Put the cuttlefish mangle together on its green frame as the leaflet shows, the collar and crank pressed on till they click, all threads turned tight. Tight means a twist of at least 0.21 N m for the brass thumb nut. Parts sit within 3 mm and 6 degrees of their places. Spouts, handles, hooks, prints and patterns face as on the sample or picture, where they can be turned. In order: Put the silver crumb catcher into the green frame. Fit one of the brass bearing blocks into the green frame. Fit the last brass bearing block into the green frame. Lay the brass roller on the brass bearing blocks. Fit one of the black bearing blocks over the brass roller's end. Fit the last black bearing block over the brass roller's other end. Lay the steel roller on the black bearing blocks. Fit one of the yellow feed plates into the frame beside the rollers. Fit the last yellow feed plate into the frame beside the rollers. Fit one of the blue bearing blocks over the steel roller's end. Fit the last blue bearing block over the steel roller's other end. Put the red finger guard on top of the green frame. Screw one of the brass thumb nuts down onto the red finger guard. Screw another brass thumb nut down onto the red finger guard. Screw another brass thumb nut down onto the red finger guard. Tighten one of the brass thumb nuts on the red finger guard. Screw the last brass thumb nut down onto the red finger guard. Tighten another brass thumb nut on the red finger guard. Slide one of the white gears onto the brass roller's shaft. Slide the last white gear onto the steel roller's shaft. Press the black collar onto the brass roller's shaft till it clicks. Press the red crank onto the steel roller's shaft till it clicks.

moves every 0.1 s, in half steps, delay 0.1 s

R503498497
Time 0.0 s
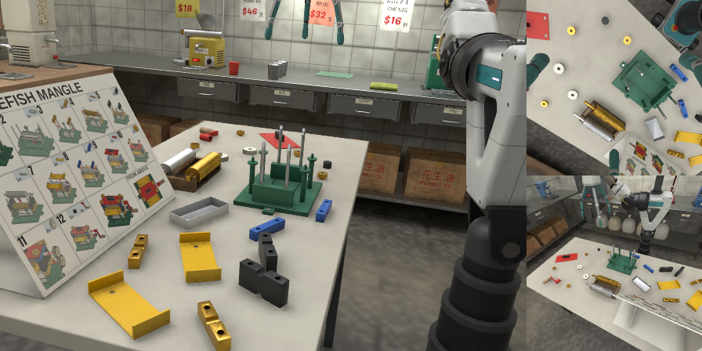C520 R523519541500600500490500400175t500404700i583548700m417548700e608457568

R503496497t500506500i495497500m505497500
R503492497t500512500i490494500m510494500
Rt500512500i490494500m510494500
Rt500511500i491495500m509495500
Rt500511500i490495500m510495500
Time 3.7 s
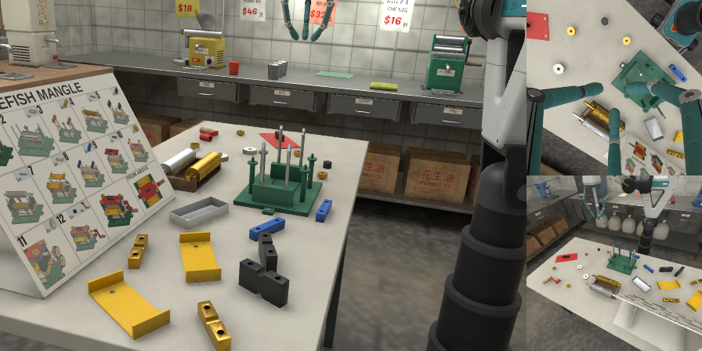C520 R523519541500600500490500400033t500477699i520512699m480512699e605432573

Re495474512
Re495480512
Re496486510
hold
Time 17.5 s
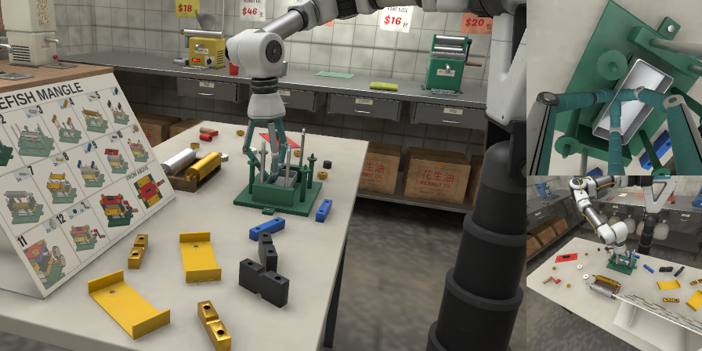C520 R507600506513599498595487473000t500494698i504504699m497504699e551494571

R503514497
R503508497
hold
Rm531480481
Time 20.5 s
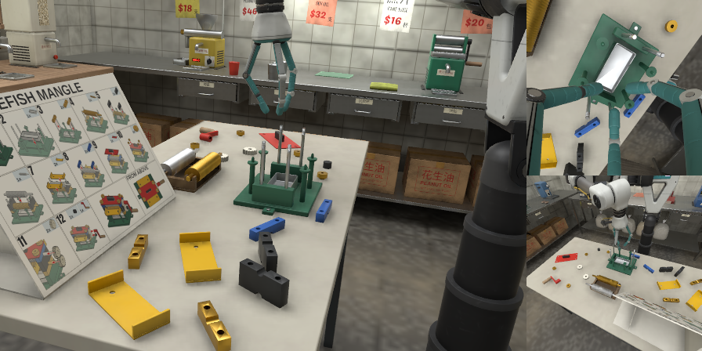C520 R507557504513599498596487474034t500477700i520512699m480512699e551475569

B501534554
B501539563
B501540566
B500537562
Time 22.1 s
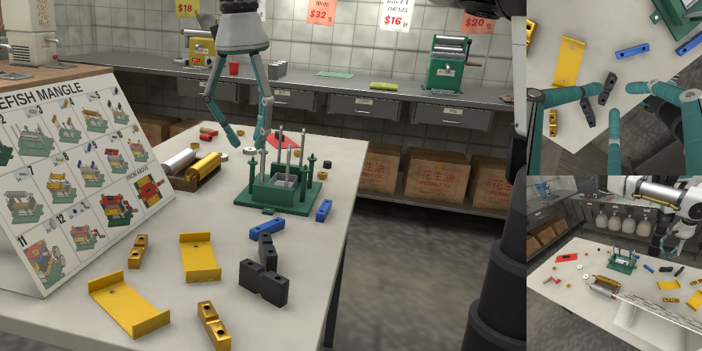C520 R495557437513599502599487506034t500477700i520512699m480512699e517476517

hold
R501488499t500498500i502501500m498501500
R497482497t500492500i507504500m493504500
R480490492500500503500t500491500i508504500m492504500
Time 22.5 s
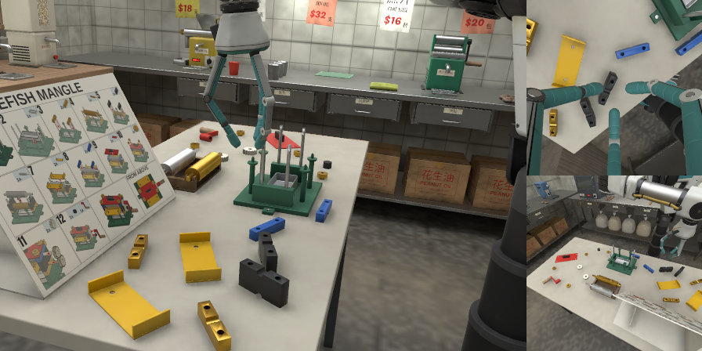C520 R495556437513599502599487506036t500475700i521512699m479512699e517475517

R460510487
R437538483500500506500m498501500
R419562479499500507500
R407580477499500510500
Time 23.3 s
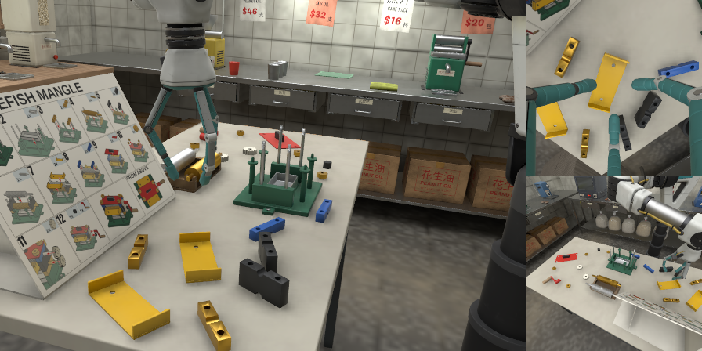C520 R468575430506600501600494506052t500467700i528516699m472516699e509485502

R411580475499500510500
R433574481499500510500
R456566486
R479550494
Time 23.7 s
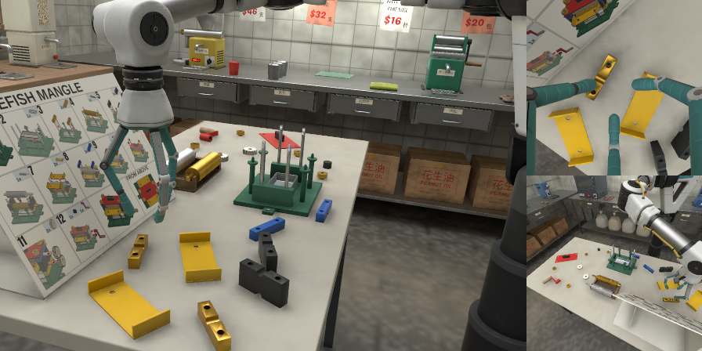C520 R452590427502600501600498506052t500467700i528516699m472516699e506493492

R494534497
R501516499
R504506498
hold
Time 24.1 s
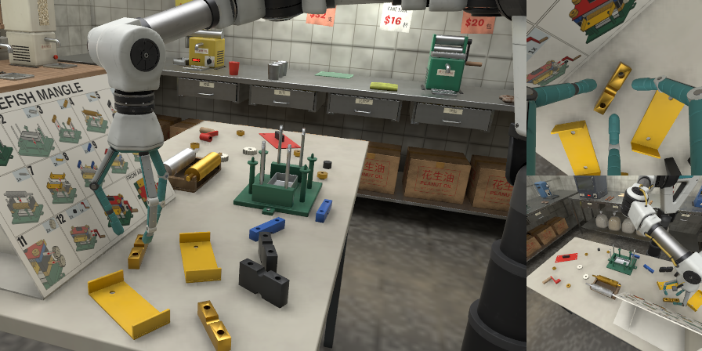C520 R450596426500600500600500506052t500467700i528516699m472516699e506496490

R501498499
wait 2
R504506496
R504516496
R503528494
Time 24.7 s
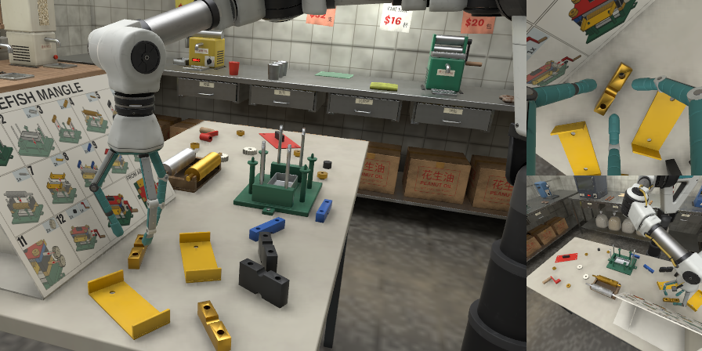C520 R450597426500600500600500506052t500467700i528516699m472516699e506496490

R501534496e501518484
R503534497
R504528498
R504518498
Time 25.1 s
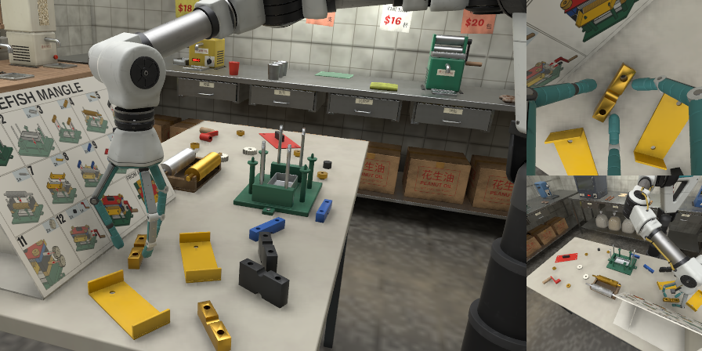C520 R450603425500600500600500506052t500467700i528516699m472516699e506499487

hold
hold
hold
hold
hold
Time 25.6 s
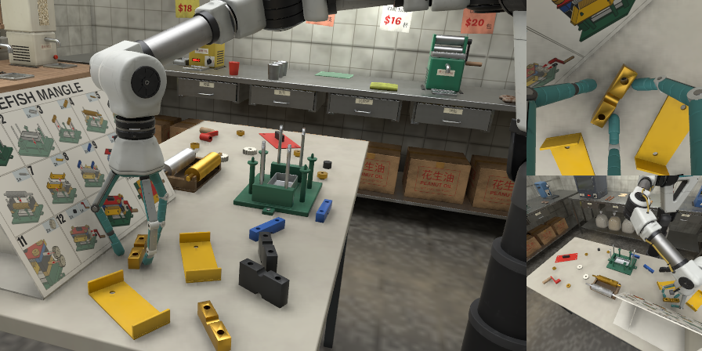C520 R450605425500600500600500506052t500467700i528516699m472516699e506500487

Rt500512501i495497500m505497500
Rt500514500
Rt500515500
Rt500516498
Rt500516498
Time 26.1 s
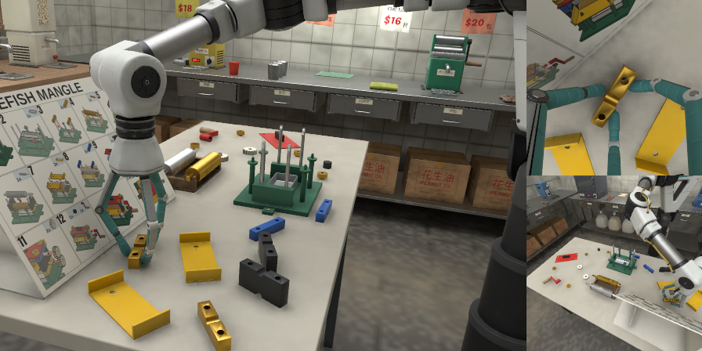C520 R450605425500600500600500506034t500484700i524513699m477513699e506500487

Rt500517497i499500501
Rt500518495i499497501m500497500
Rt500521492i498493500m500493500
Rt500524490i498488499m501488500
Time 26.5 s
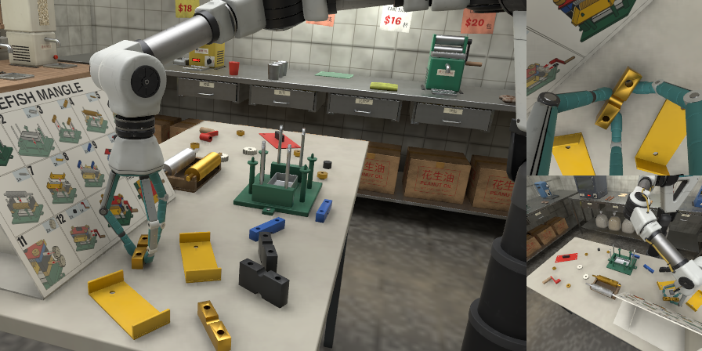C520 R450605425500600500600500506032t500492700i523519700m477518700e506500487

Rt500524490i498483498m501484499
Rt500524489i497478496m502479497
hold
hold
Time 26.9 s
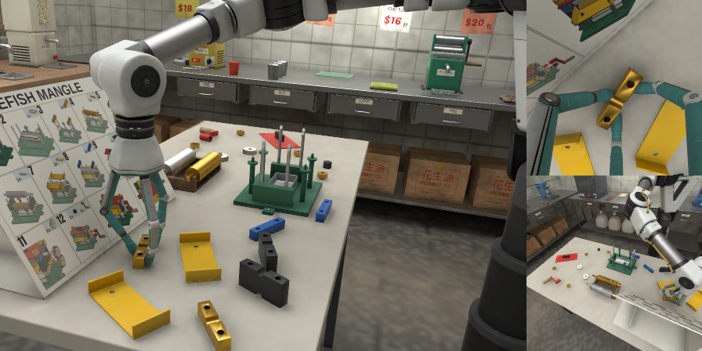C520 R450605425500600500600500506031t500492700i523517700m476517700e506500487

R503488500
R506476503
R516458512500492500500
R531442526500482500500
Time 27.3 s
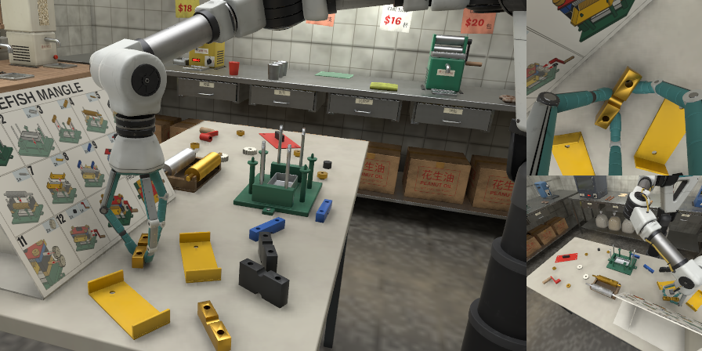C520 R451603426500600500600500507031t500491700i523516700m476516700e506498489

R553428549500468500500
R571420568500458500500
R584418580500450500500
R590416586500446500500
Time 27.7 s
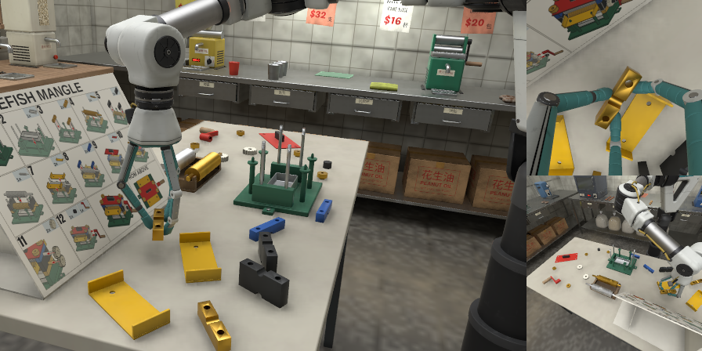C520 R460591435499600500596500527031t500491700i523516700m476516700e511489507

R592414586500444497500
R592414586500442497500
R592414586501442499500e579462603
R591416587501442499500
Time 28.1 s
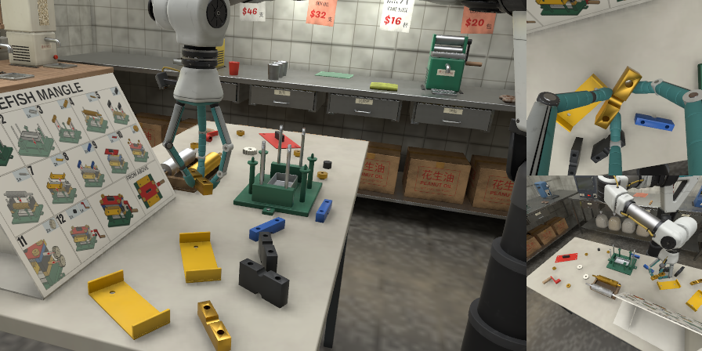C520 R475576451499600500581501558031t500491700i523516700m476516700e523482527

R594424590501442499500
R597438593501442499500
R598456594501444499500
R597474593501448499500
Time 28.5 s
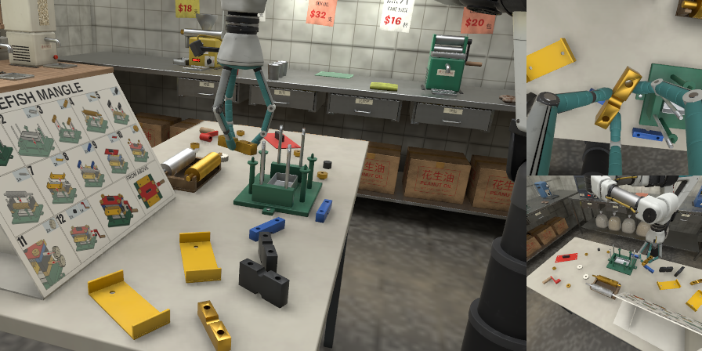C520 R492564468499600500555501583031t500491700i523516700m476516700e542480545

R587488580503454497500
R570496565501462499500
R547506541501476499500
R526514522501488499500
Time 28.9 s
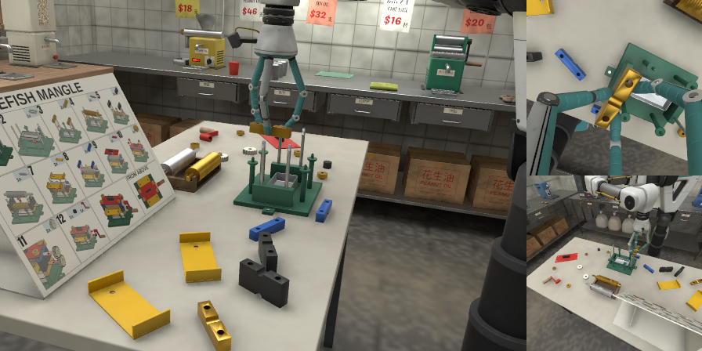C520 R506562482499600500531501595031t500491700i523516700m476516700e559484555

hold
R504504498
hold
hold
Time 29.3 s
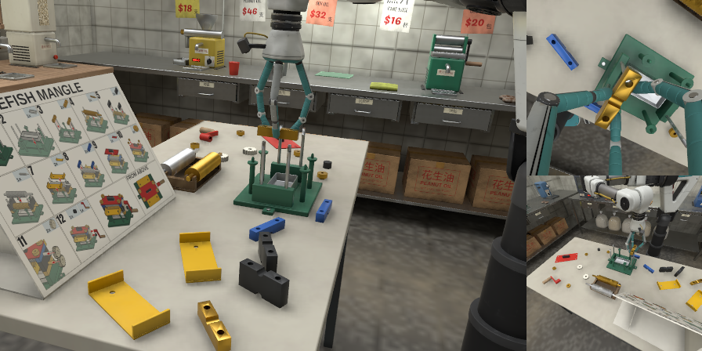C520 R508565484500600500528500596031t500491700i523516700m476516700e560484555

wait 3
R503496497
hold
hold
R501502496501498499500
R498508496503496497500
R498514496
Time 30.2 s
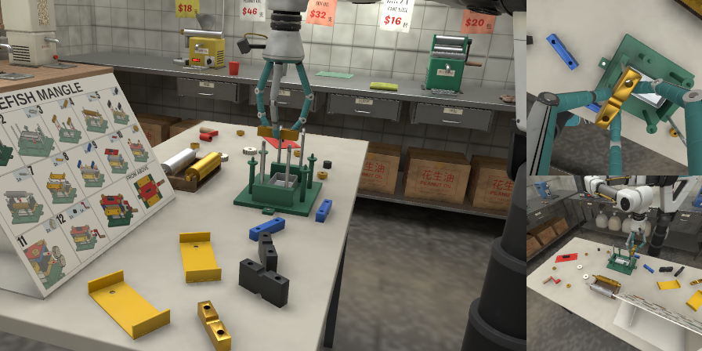C520 R508565484500600501527499596031t500491700i523516700m476516700e558484555

R500516497
R501514499501500499500
R501512499
hold
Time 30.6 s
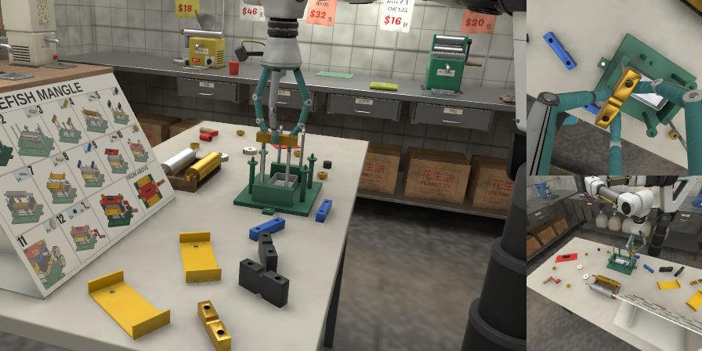C520 R508568484502600502526498597031t500491700i523516700m476516700e557485554

hold
hold
hold
R501500496501500496500
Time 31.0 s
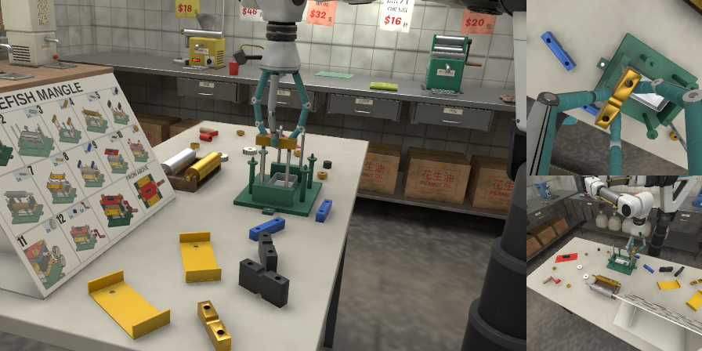C520 R508569484502600502526498597031t500491700i523516700m476516700e557485554

R498504496504500490500
R497510494505502486500
R497514494505502486500
R498514496e478498491
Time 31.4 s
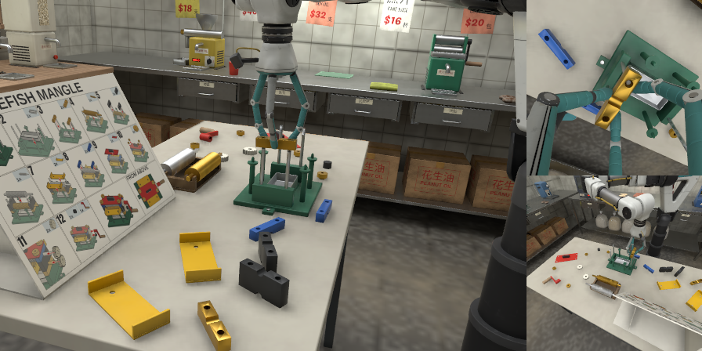C520 R508571484508600504526494596031t500492700i523517700m476517700e552484551

R500512497t500512496i500494499m502494498e490498496
R501506499t500518494i500491499m502492498e500498500
R501502499500500500500t500521492i500488498m503488496
R501500499t500523491i499483498m504484496
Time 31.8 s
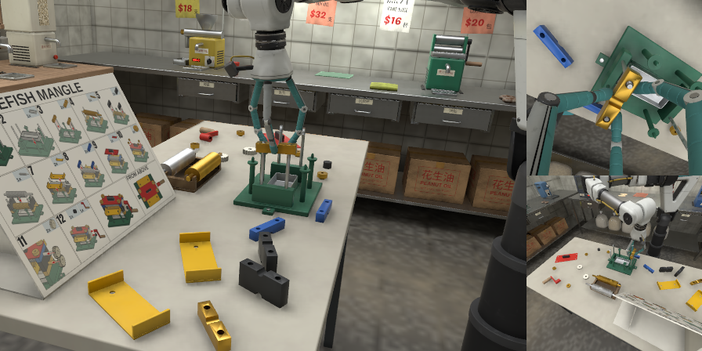C520 R508573484511599505526492596032t500492700i523518700m476518700e550484550

Rt500524489i499479497m504480495
Ri497478497m505477496
hold
R503500497497500509500
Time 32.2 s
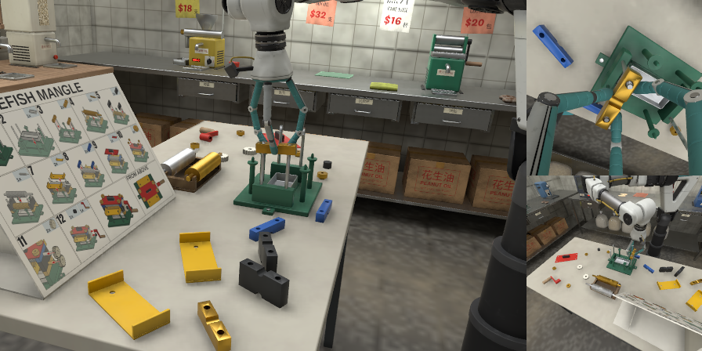C520 R508573484511599505526492596031t500492699i523517700m476517699e550484550

R506504497494500516500
R506518497494500516500
R504532498495500512500
R501552496
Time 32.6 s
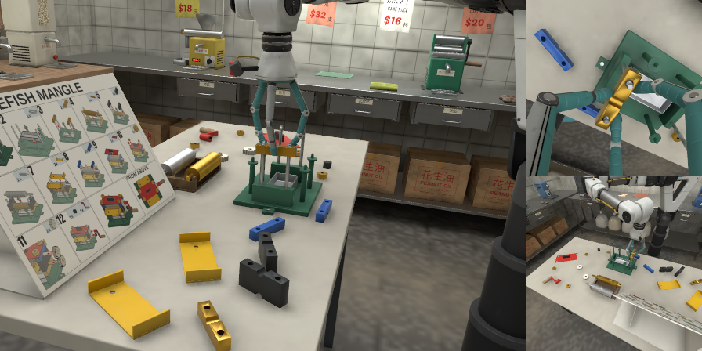C520 R508576484504600502527497596031t500492699i524516700m477516699e555485553

R501564496
R500566494
R500558492t500512496i499494499m501495500
R500542492t500518495i499492499m501492501
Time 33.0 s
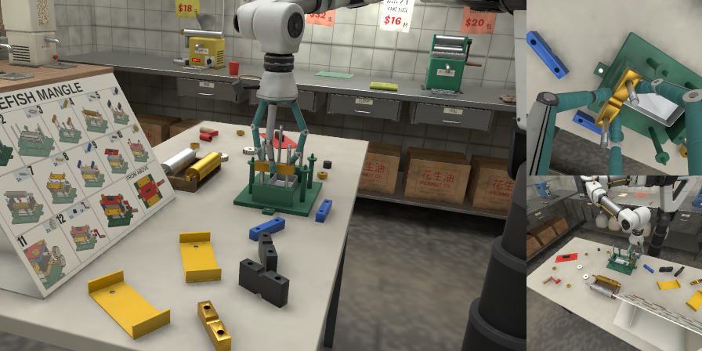C520 R508587484503600502527498596031t500492699i523517700m477517699e552487552

R501528493t500520493i499488498m502488500
R501512496t500521492i499483498m502483499
Rt500524489i498478496m503478496
Ri495477496m505477495
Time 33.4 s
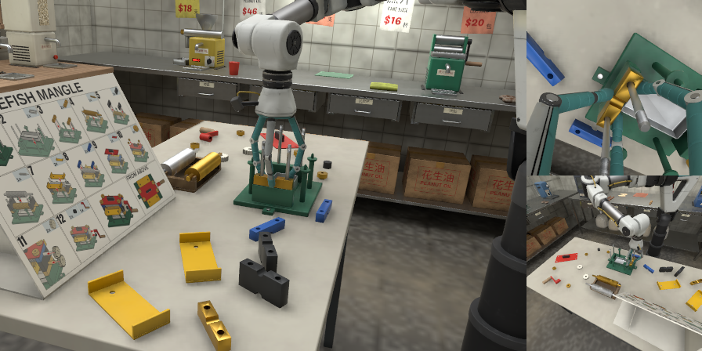C520 R508592483503600502527498596031t500493700i524518700m476518701e551488551

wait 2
Rt500503499i500498500m500498500
Rt500501500i500501500m500500501
Rt500499500i501500500m499500500
R501496496t500499500i502499500m498499500
R503488497t500498500i503499500m498499500
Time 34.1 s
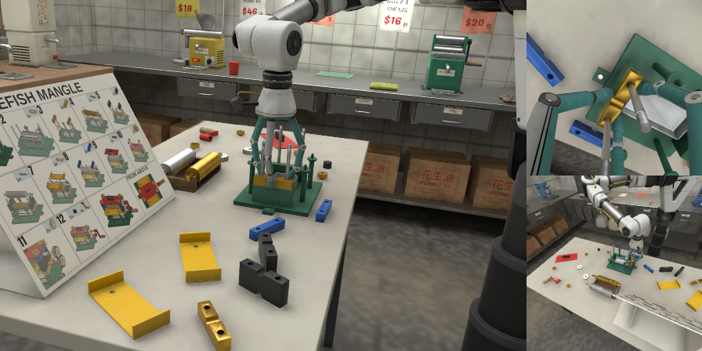C520 R507592483502600502527498596034t500492700i523521700m476521701e551488551

R503474497t500497500i504500500m497500500
R503452497t500488500i510501500m492500499
R501430496t500478499i516503499m486502498
R501404490t500478499i518504498m485503498
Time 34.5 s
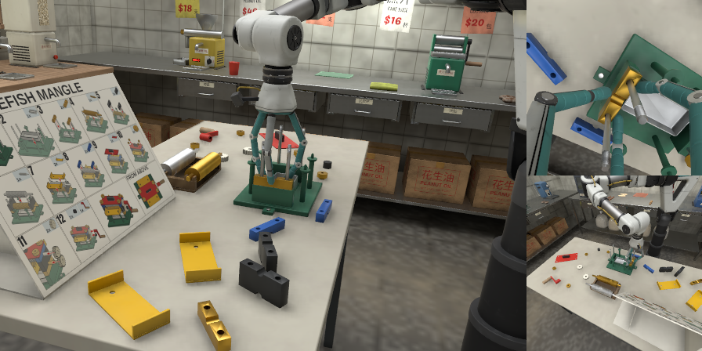C520 R507587483502600501527498596048t500482700i531521700m470521700e553487552

R498390479500504500500i507502500m494502500
R492404441500514500500t500495500i499499500m501499500
R483434400500522500500i494497500m505497500
R477470369503528500500i495497500m505497500
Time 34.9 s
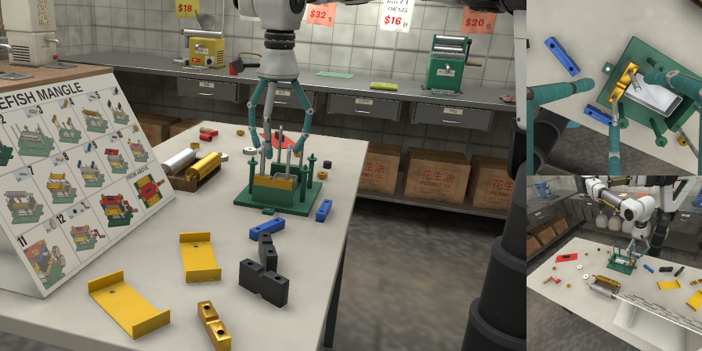C520 R506570477502600501531499595072t500464699i541523699m461522699e548484549

R473492358503532500500i495498500m505497500
R475508357500534500500i496498500m504498500
R476516358499534501500i496498500m504498500
R476526358499532501500i496497500
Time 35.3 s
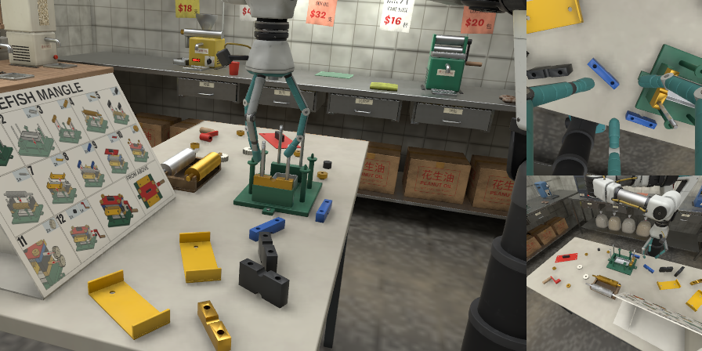C520 R501568452502600502549497587063t500464699i535520699m467519699e526484531

R475534359500532503500
R475538359499534504500
R476540361497534503500e433482372
R478540362497532503500e443478371
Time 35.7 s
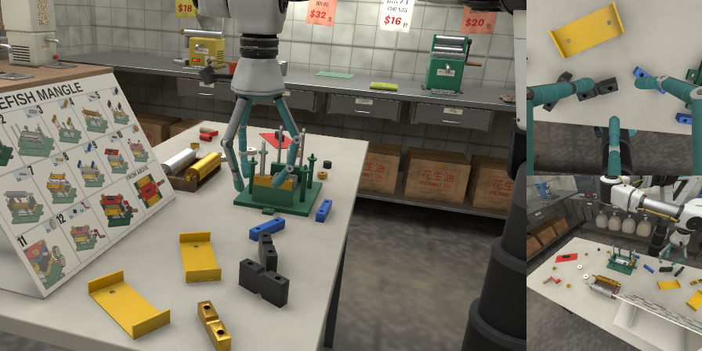C520 R496575427502600501566498575059t500464699i532518699m469518699e511486508

R474538364500532503500
R476540364499532501500
R476540364497532503500
R478540368497532503500
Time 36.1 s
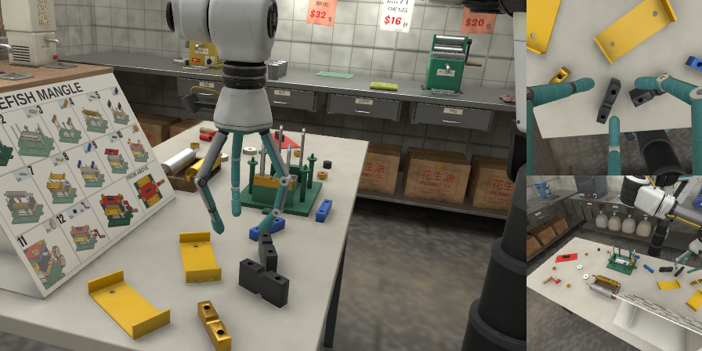C520 R491583402502600501580498560059t500464699i532518699m469518699e504487483

R478538376499530504500
R483544400500524503500
R489548430499516501500
R496544463499508501500
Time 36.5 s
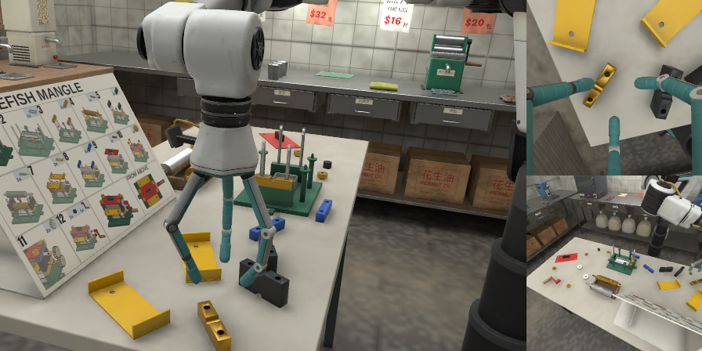C520 R488591381501600501589499545059t500464699i532518699m469518699e503494463

R498532485
R500516497
R503506500
hold
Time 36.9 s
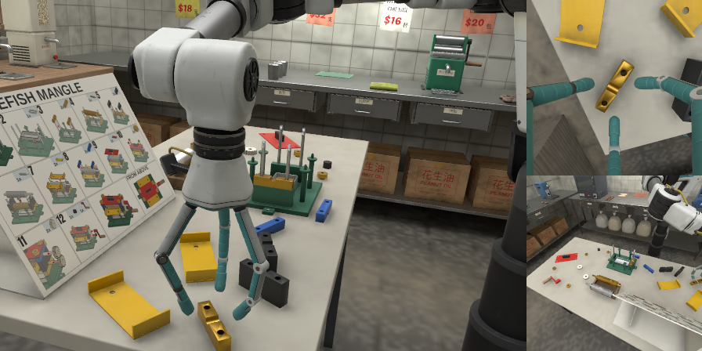C520 R487596378500600500590499543059t500464699i532518699m469518699e503496461

hold
hold
R504506498500502500500
R504516498500504500500t500510498i487493497m513492497
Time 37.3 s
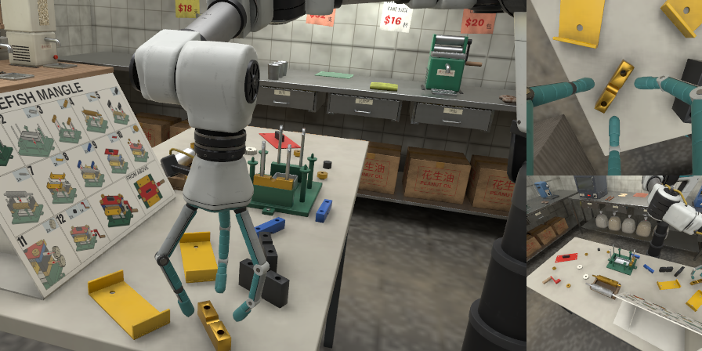C520 R487597378500600500590500543059t500464699i532518699m469518699e503497461

R503530500t500502500i498499500m502499500
R503536500t500507499i492496499m508495499
R503536500499502501500t500497501i504502501m496502501
R503528500i503501501m497502501
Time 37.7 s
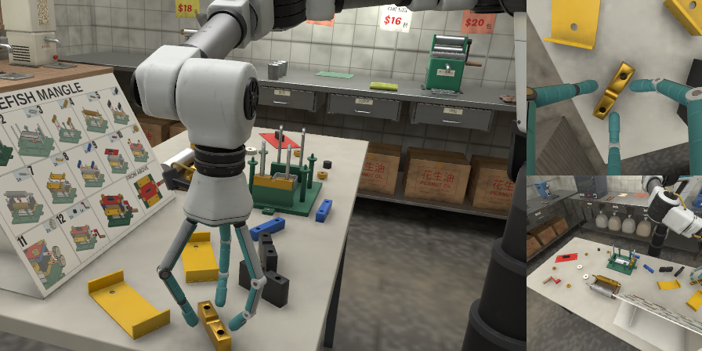C520 R487603378500600500591500542043t500471698i524514698m477513698e504500461

R504516498i504502501
hold
hold
hold
Rt500513500i495498500m505497500
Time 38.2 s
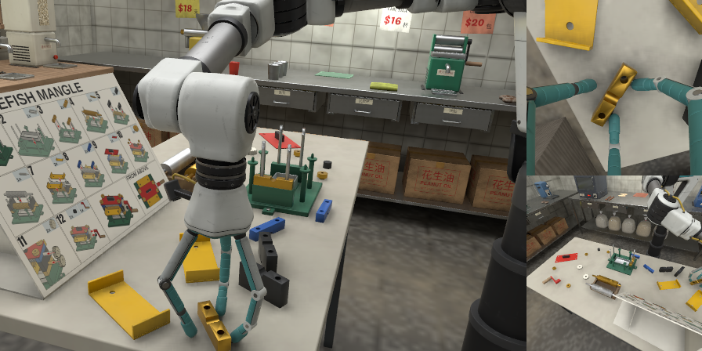C520 R487605378500600499591500541052t500468699i528516699m472516700e504501461

R501498499t500513501
Rt500513501
Rt500515499
Rt500516498
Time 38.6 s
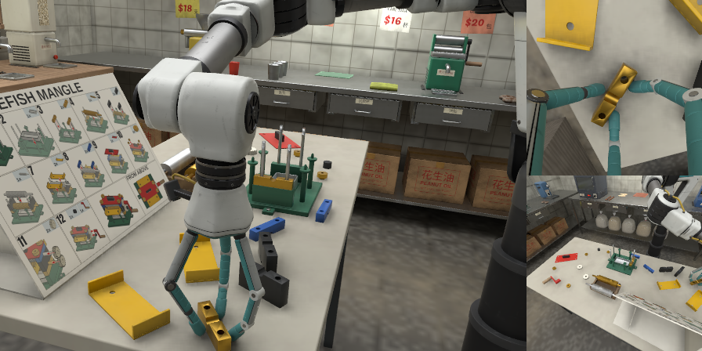C520 R487605378500600499591500541034t500483700i523514699m477513700e504501460

Rt500517497
Rt500519495i500497501m500497500
Rt500521492i500493500m500494499
Rt500524490i500487500m500489499
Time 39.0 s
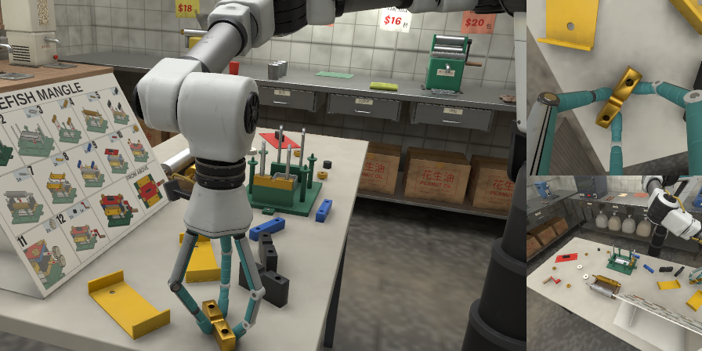C520 R487605378500600499591500541032t500493700i523519700m477518700e504501460

Rt500524489i500482498m500483497
Rt500524489i499479497m501479496
Ri497478496m503478496
hold
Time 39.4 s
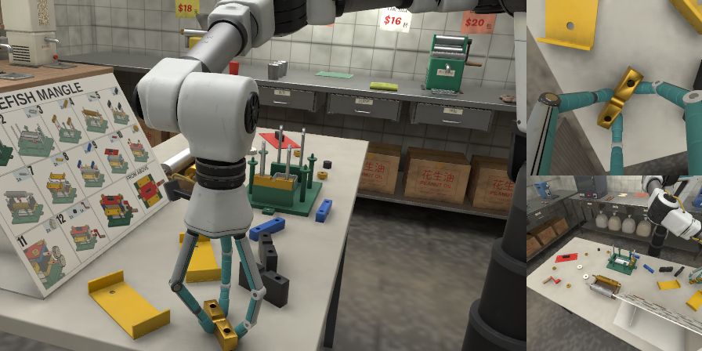C520 R487605378500600500591500541031t500492700i523517700m477517699e504501460

hold
hold
R503488500
R503476506
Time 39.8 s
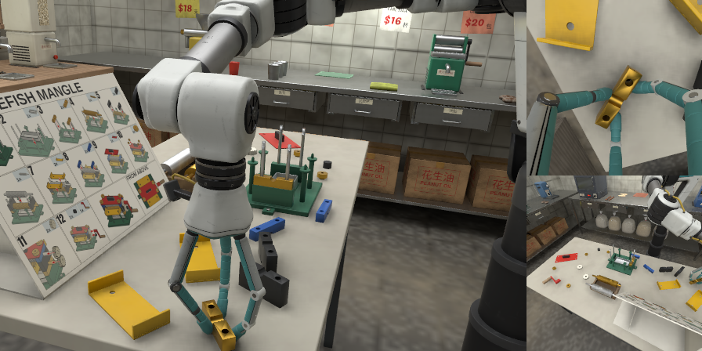C520 R487605378500600500591500541031t500491700i523516700m477516699e504501461

R508460524500496500500
R515450549501490501500
R522444585500484500500
R528444614500480500500e503454617
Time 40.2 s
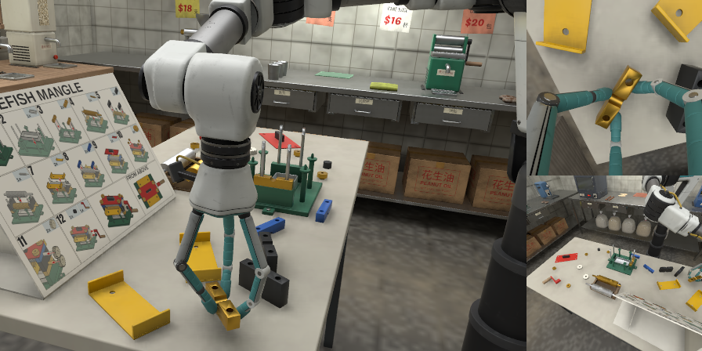C520 R489597386499600500589501546031t500491700i523516700m477516699e503496470

R532444633501478499500e512454631
R535444639501476499500e524458636
R535444639501476499500e535458642
R535444639501474499500
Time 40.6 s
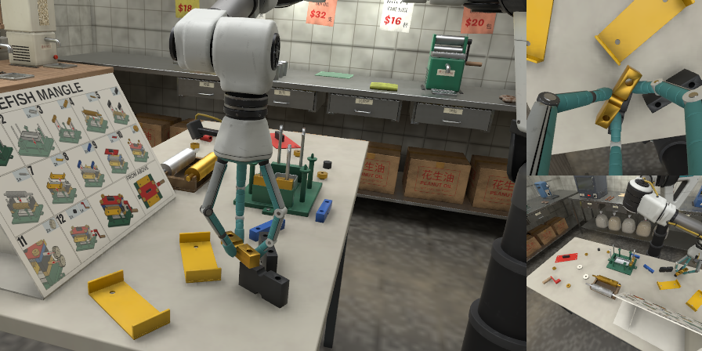C520 R494588411499600499581501558031t500491700i523516700m477516699e506487495

R535444639501474499500
R535444639501474499500
R535444639501476499500
R535444639503476500500
